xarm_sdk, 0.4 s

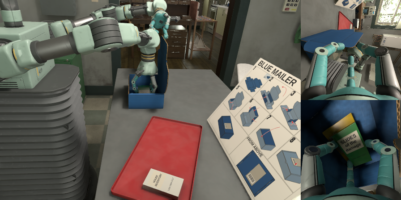R 551 10 873, 0 0 -100, -50 86 0, 70, tips 0 -42 146, 39 23 147, -36 18 146. L 629 144 1122, 1 -93 -38, 49 -33 81, 38, tips 0 27 147, 23 -14 146, -23 -13 147. Base. Camera 478 -897 1308, 9 88 -47, 100 -8 4
right.set_servo_cartesian([550.9, 10.5, 873.5, 179.8, -0.1, -149.7])
right.set_gripper_position(419)
right.move_thumb(0.0, -42.3, 146.2)
right.move_index(39.4, 23.4, 146.6)
right.move_middle(-36.5, 18.4, 146.0)
left.set_servo_cartesian([628.6, 143.6, 1122.1, 115.0, 27.0, 12.3])
left.set_gripper_position(227)
left.move_thumb(0.0, 27.0, 146.7)
left.move_index(23.5, -13.6, 146.4)
left.move_middle(-23.2, -13.4, 146.6)
base.move(0.0, 0.0, 0.0)

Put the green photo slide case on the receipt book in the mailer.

right.set_servo_cartesian([551.0, 10.2, 870.8, 179.8, -0.1, -149.7])
right.set_gripper_position(485)
right.move_thumb(0.0, -49.8, 146.3)
right.move_index(46.2, 26.3, 146.7)
right.move_middle(-42.6, 23.0, 146.0)
left.set_servo_cartesian([628.3, 143.6, 1122.3, 115.0, 26.9, 12.3])
left.set_gripper_position(229)
left.move_thumb(0.0, 26.7, 146.2)
left.move_index(23.8, -13.6, 146.4)
left.move_middle(-23.0, -13.6, 146.2)
base.move(0.0, -0.1, 0.0)
